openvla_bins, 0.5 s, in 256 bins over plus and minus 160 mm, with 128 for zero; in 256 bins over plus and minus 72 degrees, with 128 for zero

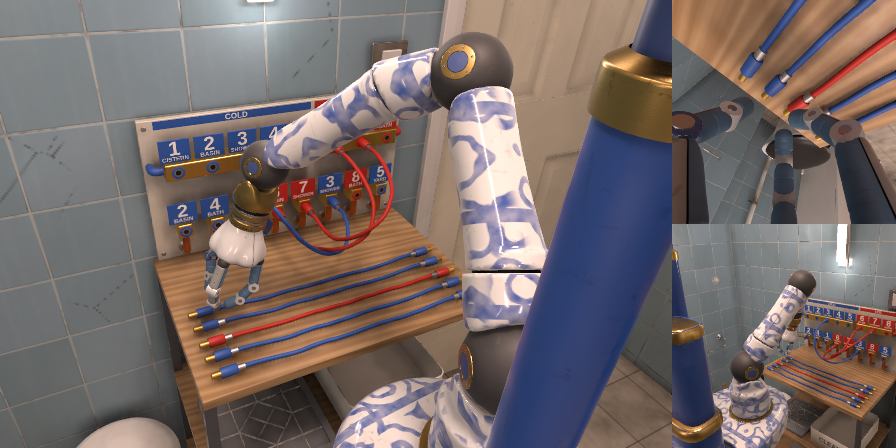R -193 126 891, -35 86 38, 60 52 -61, 28, tips 0 -39 146, 11 7 147, -11 6 146. Base. Camera 675, 4 -84 -54

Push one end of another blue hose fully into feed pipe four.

125 135 131 129 126 127 50 128 128 128 128 128 128 128 128 128 128 128 128
